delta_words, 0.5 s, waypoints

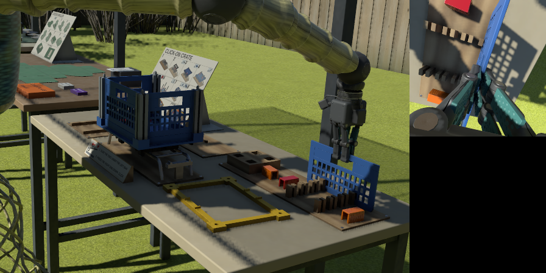R 393 434 1434, 1 100 -1, 84 0 54, 4. Base. Camera 562, 1 27 96, 100 -5 0

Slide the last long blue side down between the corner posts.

R left 20 up 60 away 10 tipaway 0 close 4 B500500500
